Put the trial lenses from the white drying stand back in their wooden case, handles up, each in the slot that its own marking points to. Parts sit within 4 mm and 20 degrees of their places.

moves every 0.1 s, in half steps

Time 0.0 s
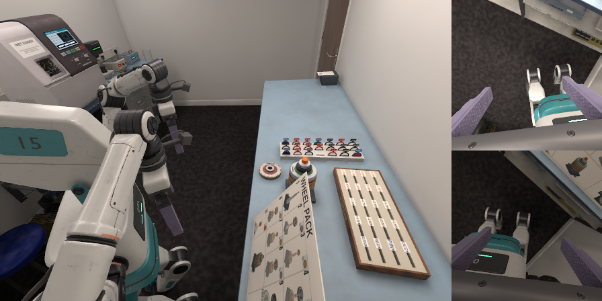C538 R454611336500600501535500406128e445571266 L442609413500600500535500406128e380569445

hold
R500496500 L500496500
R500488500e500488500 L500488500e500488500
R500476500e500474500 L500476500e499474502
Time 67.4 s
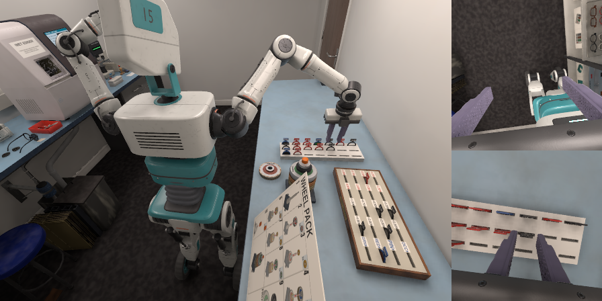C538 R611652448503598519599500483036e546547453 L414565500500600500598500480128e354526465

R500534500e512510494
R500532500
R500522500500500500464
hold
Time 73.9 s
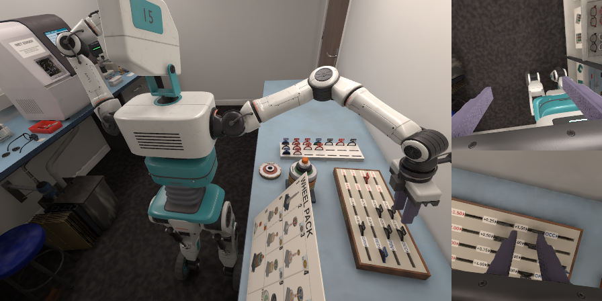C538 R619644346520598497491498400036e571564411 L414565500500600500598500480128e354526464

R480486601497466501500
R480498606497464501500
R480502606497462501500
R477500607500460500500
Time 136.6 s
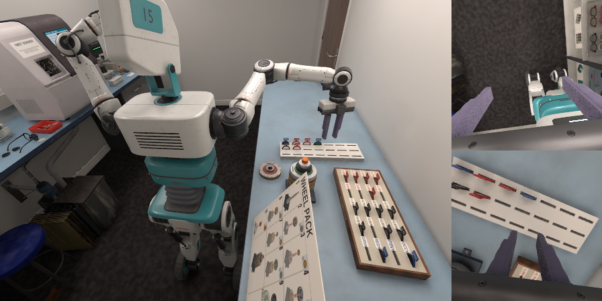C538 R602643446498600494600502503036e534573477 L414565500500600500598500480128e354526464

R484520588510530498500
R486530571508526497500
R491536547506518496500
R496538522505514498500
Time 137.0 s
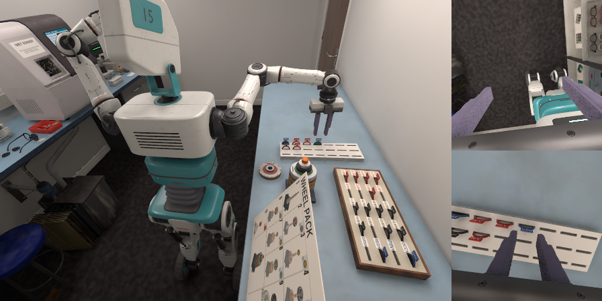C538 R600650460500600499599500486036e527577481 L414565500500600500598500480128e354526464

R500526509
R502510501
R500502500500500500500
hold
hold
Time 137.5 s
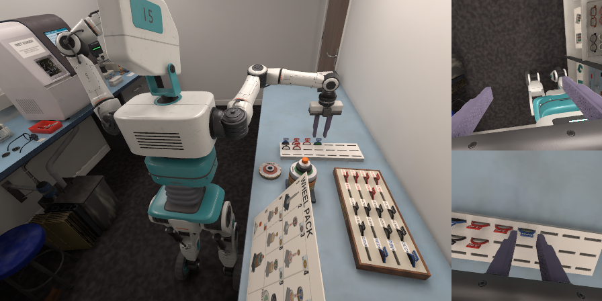C538 R600652460500600500599500484036e527578481 L414565500500600500598500480128e354526464

R500512500
R499528497
R499532497
R501524498
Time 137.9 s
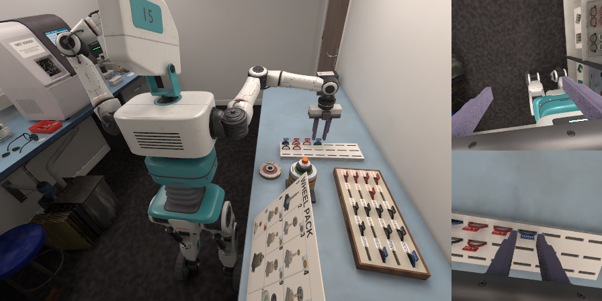C538 R600657460500600500599500484036e528581481 L414565500500600500598500480128e354526465

R500514500
R500504500
hold
R500498500500502500464
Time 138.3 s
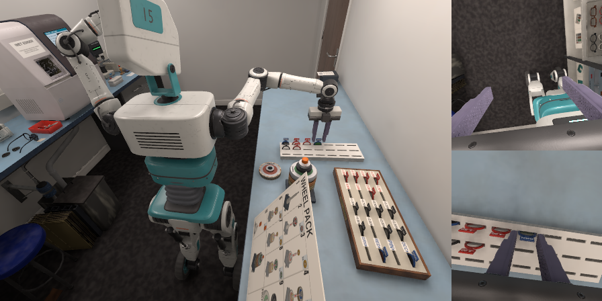C538 R600659460500600500599500484036e528582481 L414565500500600500598500480128e354526464

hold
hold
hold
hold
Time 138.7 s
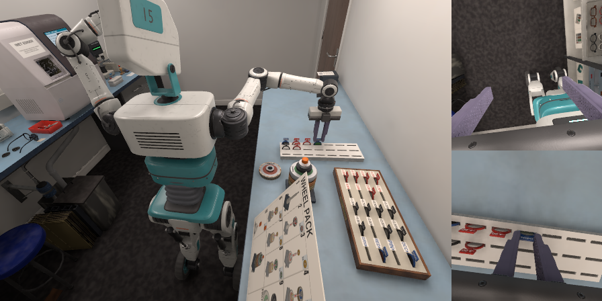C538 R600658460500600500598500483025e528582481 L414565500500600500598500480128e354526465

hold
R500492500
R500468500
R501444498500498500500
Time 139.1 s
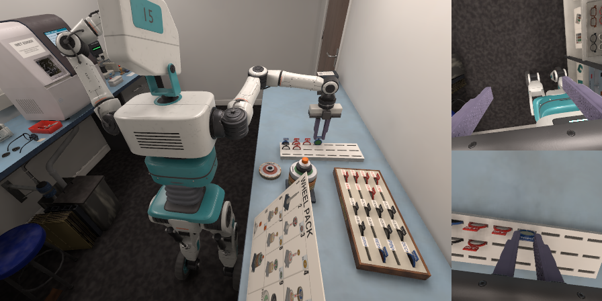C538 R600654460500600500599500483026e528580481 L414565500500600500598500480128e354526465

R501424494500492500500
R497416479498486499500
R495422451499478497500
R494436426499472497500
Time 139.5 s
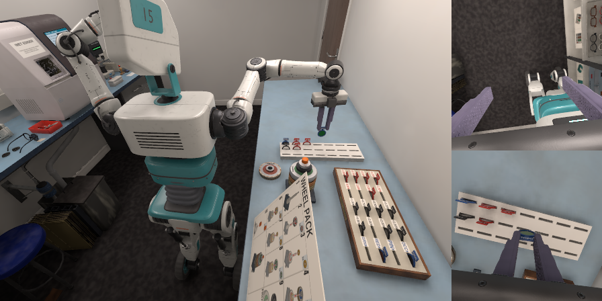C538 R599636452502600500600498497025e527571479 L414565500500600500598500480128e354526465

R495452409498470499500
R496466403498468499500e522458473
R495474400497468496500
R496478398497466496500
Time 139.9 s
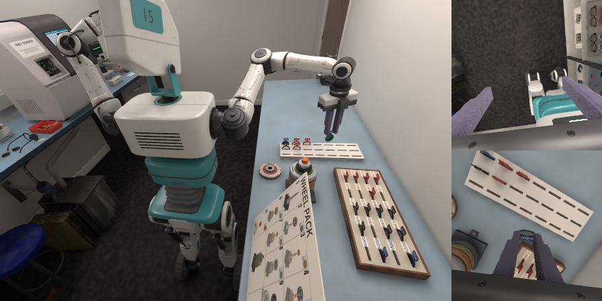C538 R598629431504600500598496521025e532561473 L414565500500600500598500480128e354526465

R499482397496466498500
R499486397498466499500
R499490397498464499500
R497494396497464501500
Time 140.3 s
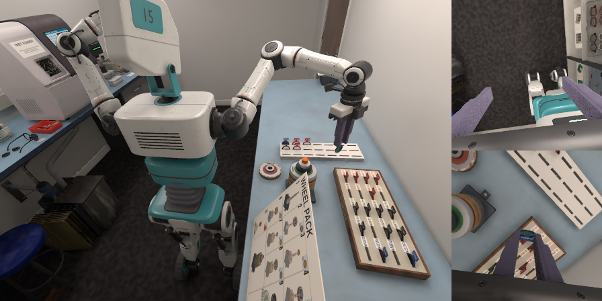C538 R598626407504600501588496547025e541554463 L414565500500600500598500480128e354526465

R495496395496466500500
R492500396496466498500e537470433
R490506397497466501500e535472428
R487508398497466501500
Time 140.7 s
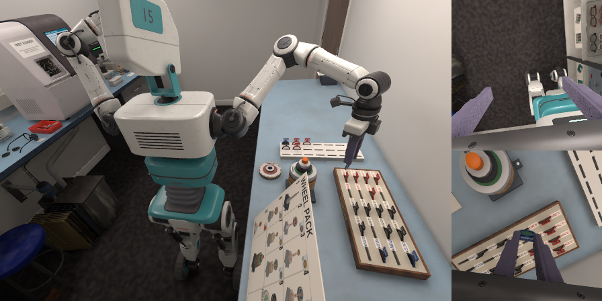C538 R596627384503600501573497568025e550547447 L414565500500600500598500480128e354526465

R485512397497468501500
R483514398497468501500
R483516398497470501500
R484516399497472501500
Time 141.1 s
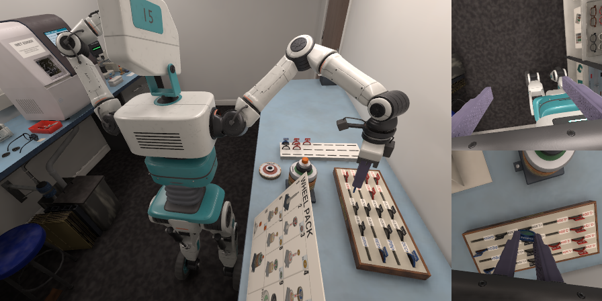C538 R592630362502600501555498584025e557545430 L414565500500600500598500480128e354526465

R487516398497472501500
R489518399497472501500e535532424
R492520398497474501500e547562430
R495524400497476501500e549582431
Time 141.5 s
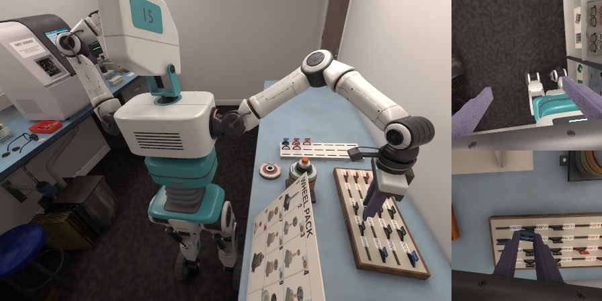C538 R590634339501600501536499593025e566553412 L414565500500600500598500480128e354526465

R499532406499478502500e542594427
R500544422499480502500e534604439
R501554452498482499500e524588460
R501554476498488499500e513562482
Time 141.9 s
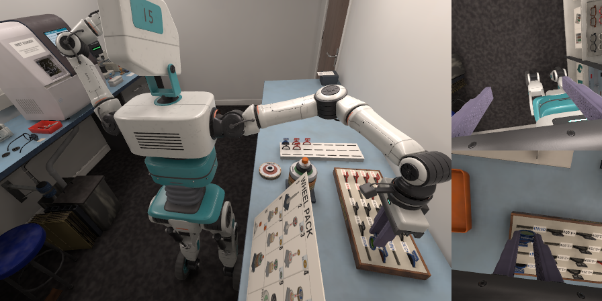C538 R590645325499600501522500598025e573574398 L414565500500600500598500480128e354526465

R500546491e507538495
R501534498e504522500
R500516500
hold
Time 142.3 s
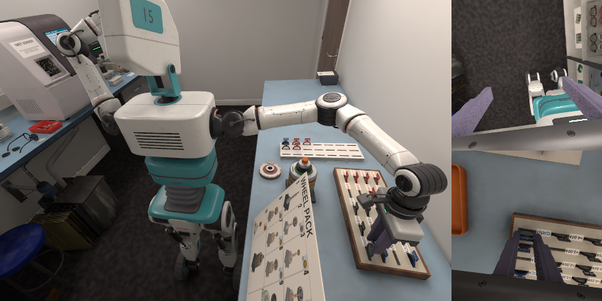C538 R590650324500600500521500598025e575580398 L414565500500600500598500480128e354526465

hold
hold
R502504501
R503508499
R503510499
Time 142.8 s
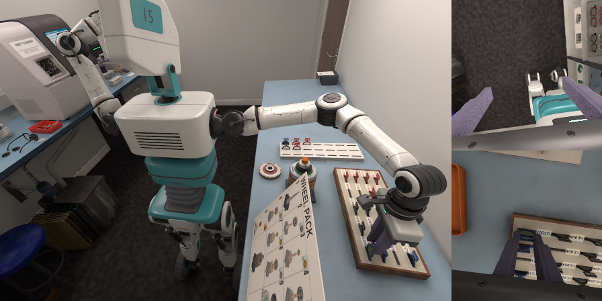C538 R590652324499600500521500598025e575580397 L414565500500600500598500480128e354526464

R500510500
R500510500
R500510500
R500512500
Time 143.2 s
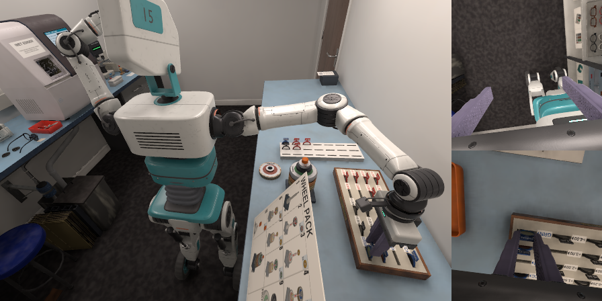C538 R590654324500600500521500598025e575580397 L414565500500600500598500480128e354526464

R500512500
R500512500
R500510500
R500510500
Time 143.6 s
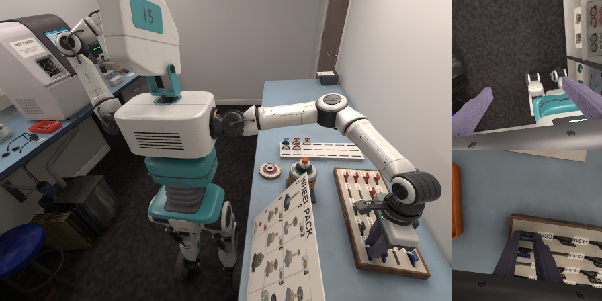C538 R590656324500600500521500598025e575581397 L414565500500600500598500480128e354526465

R500510500
hold
hold
R500500500501500498511
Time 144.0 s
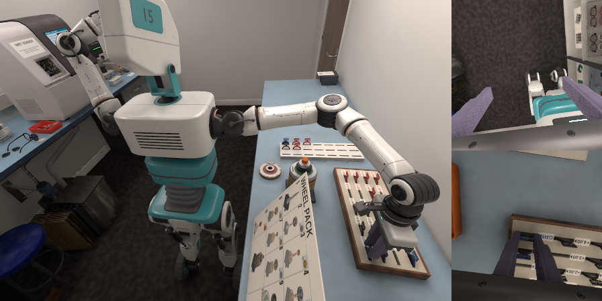C538 R590657324500600500521500598025e575581397 L414565500500600500598500480128e354526465

hold
R500500500500500500500
hold
hold
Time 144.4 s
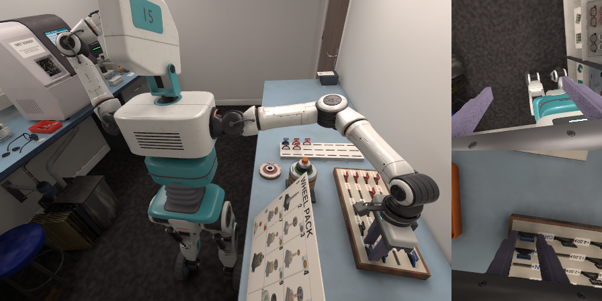C538 R590657324500600500521500598036e575581397 L414565500500600500598500480128e354526464

R500484500
R499456502
R501442521498506499500
R504442551497514496500
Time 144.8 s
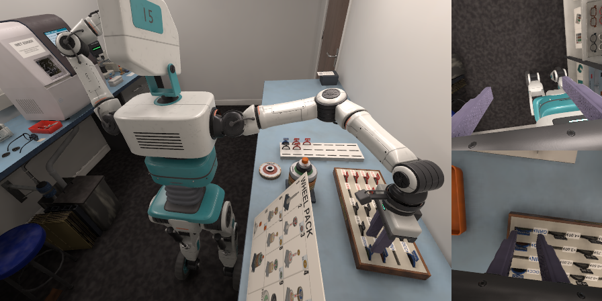C538 R590648327501600500525500597036e574577400 L414565500500600500598500480128e354526465

R505458578495518496500
R507480597495520496500
R508494604496520498500
R508498604496522498500
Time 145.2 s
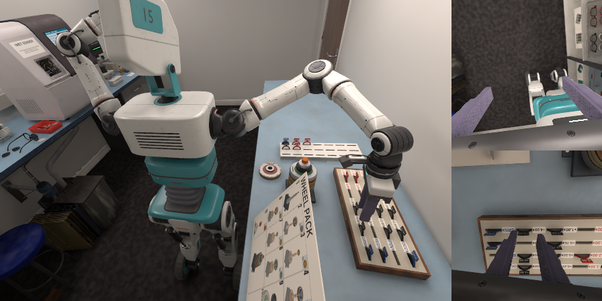C538 R592644349504600495539503592036e570562420 L414565500500600500598500480128e354526464

R510496603495524497500
R510494603494526499500
R508492602496528500500
R508492602497528501500
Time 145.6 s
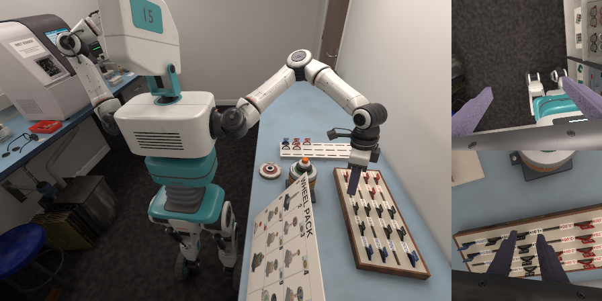C538 R594642371504599489557507582036e561559443 L414565500500600500598500480128e354526464

R504492602497530501500
R500492605497534501500
R496496605499536502500
R490500604501536503500
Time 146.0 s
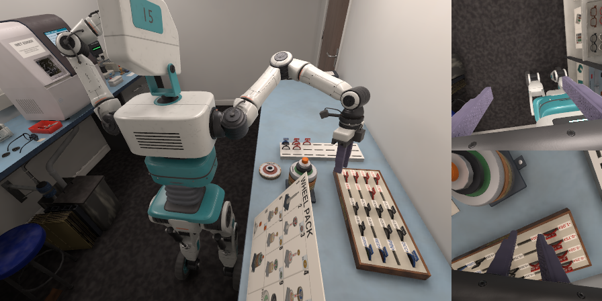C538 R593641395500599486576509564036e549563462 L414565500500600500598500480128e354526464

R482502602503538504500
R477506602503540504500
R471506601506540501500
R466506601507542499500
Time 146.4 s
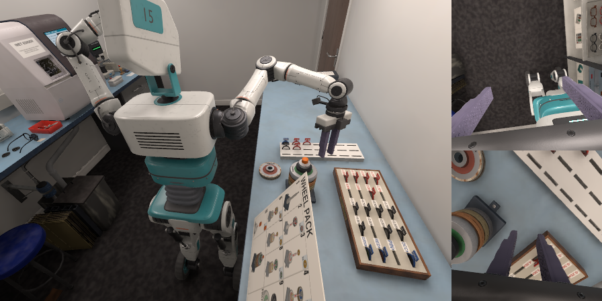C538 R587642417495599489592509538036e537569474 L414565500500600500598500480128e354526464

R464506602507542499500
R462504602508542497500
R461502599509542495500
R460504596509540495500
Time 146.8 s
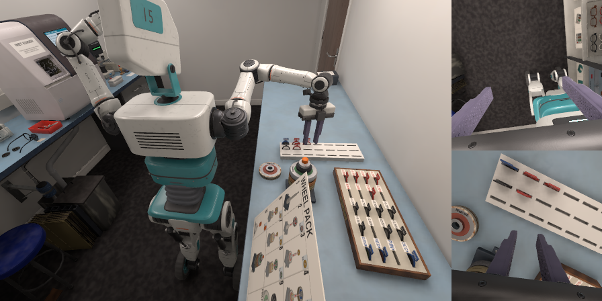C538 R579643440496600495600504507036e520573482 L414565500500600500598500480128e354526464

R463514586507536495500
R467524573504530495500
R477532551504522495500
R489538528504518497500
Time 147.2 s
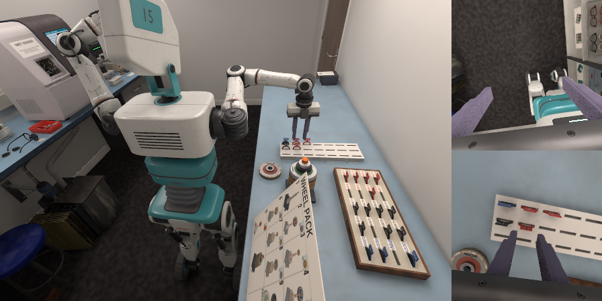C538 R572649454500600499599500486036e505578486 L414565500500600500598500480128e354526465

R497530512503512499500
R501512503
R500502500
hold
hold
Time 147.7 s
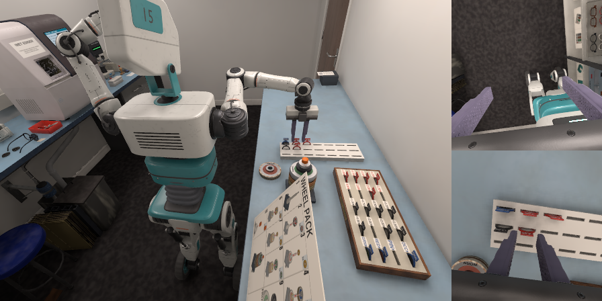C538 R572652455500600500599500483036e504581487 L414565500500600500598500480128e354526465

R500510500
R500528500
R500532500
R500526500500498500464
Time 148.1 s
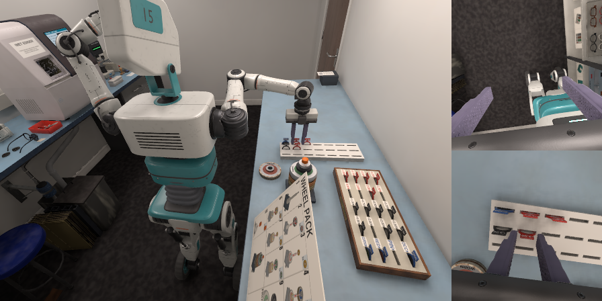C538 R572656455500600500599500483036e504583487 L414565500500600500598500480128e354526464

R500516500
hold
hold
hold
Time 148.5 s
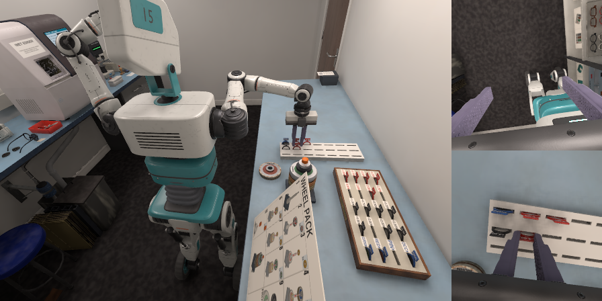C538 R572659455500600500599500484025e505584487 L414565500500600500598500480128e354526464

R500486500
R500462500
R501438498500498500500
R503420495502492501500
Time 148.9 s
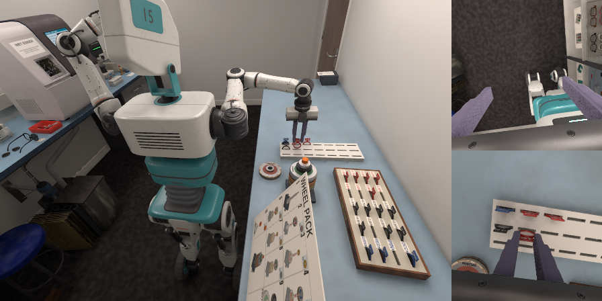C538 R572651454500600500599500484025e504580487 L414565500500600500598500480128e354526465

R511418477501480503500e522442486
R524428451500470504500
R534446430502464505500
R540462417503460504500
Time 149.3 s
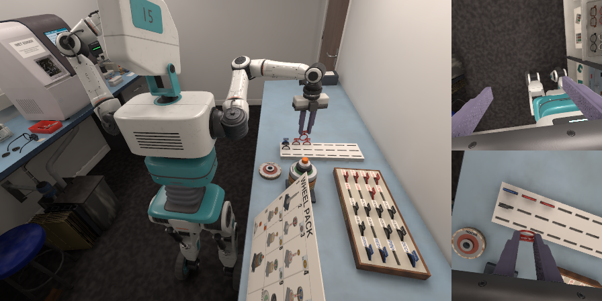C538 R577635445497600501600503505025e514568482 L414565500500600500598500480128e354526465

R541474411501458498500
R540482408500456496500
R540488408503452495500
R542492409504450491500
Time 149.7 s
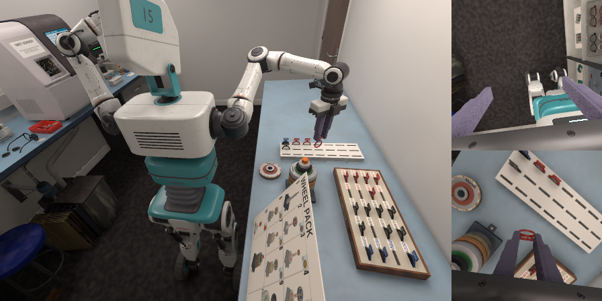C538 R586630425498600503592501539025e531558472 L414565500500600500598500480128e354526465

R544498408504452491500e561458434
R545504411503450490500
R547508412502450492500
R549512413500450496500
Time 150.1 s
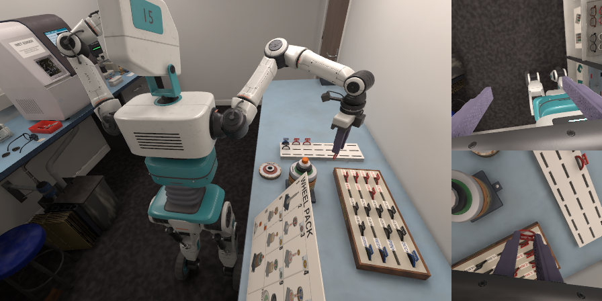C538 R596631405502600507571494571025e546550456 L414565500500600500598500480128e354526464

R549516413499450497500
R548518414496452498500
R544526419492456498500
R537536429492460498500
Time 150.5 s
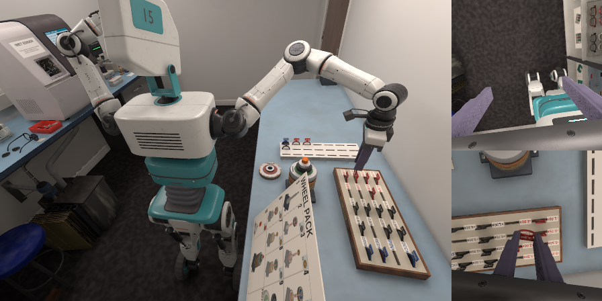C538 R606636386500600505540496591025e559552438 L414565500500600500598500480128e354526464

R527548449492468498500
R516554472493476497500
R508552488495484497500
R504542497
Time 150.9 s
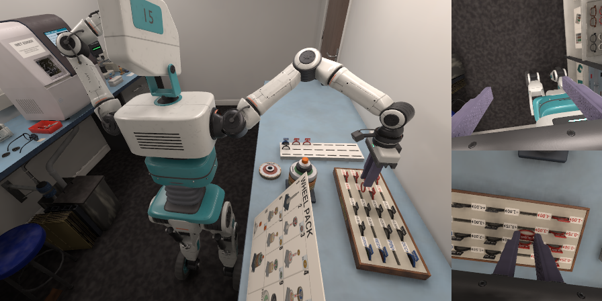C538 R610647378500600500521500598025e564556432 L414565500500600500598500480128e354526464

R500528500
R500512500500500500500
hold
hold
hold
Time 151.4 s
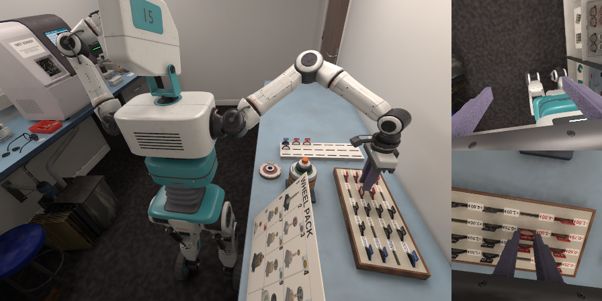C538 R611651378500600500521500598025e565557432 L414565500500600500598500480128e354526464

R500502500
R500504500
R498508499
R499510497
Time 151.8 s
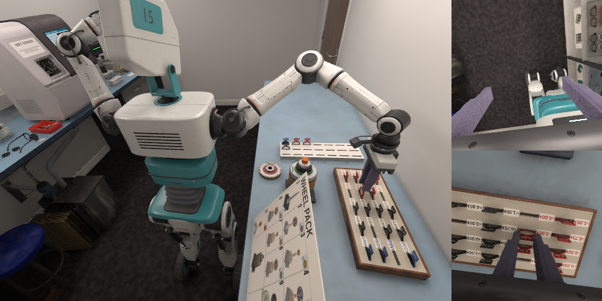C538 R611652378500600500521500598025e565558432 L414565500500600500598500480128e354526464

R498512499
R500512500
R500512500
R499512502
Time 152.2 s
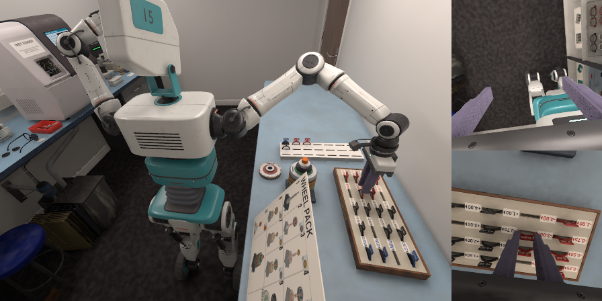C538 R611654378500600500521500598025e566558431 L414565500500600500598500480128e354526464

R499512502
R498510499
R498510499
R500510500
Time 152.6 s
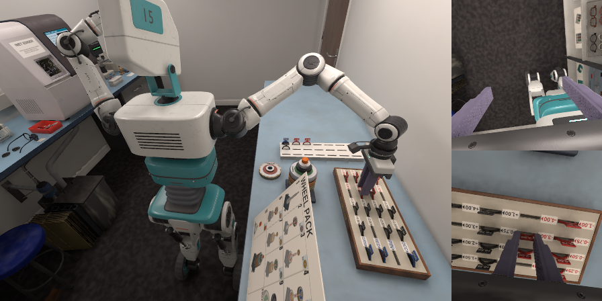C538 R611656378500600500521500598025e566559431 L414565500500600500598500480128e354526464

R500500500
hold
hold
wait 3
R500500500500500500511
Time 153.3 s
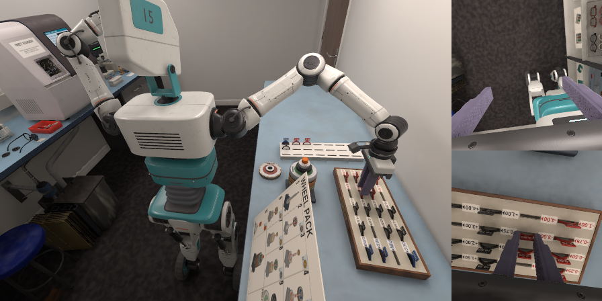C538 R611656378500600500521500598025e566559431 L414565500500600500598500480128e354526464

hold
hold
hold
hold
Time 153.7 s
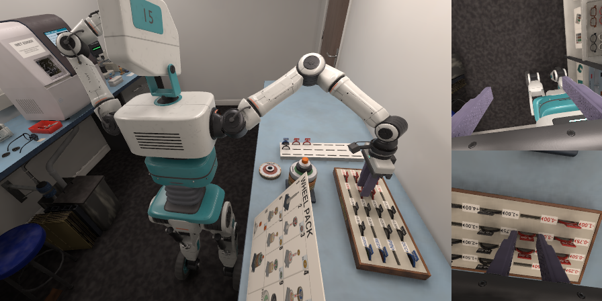C538 R611656378500600500521500598036e566559431 L414565500500600500598500480128e354526464

R499484502
R499458502
R495440511500510500500
R485434526501526503500
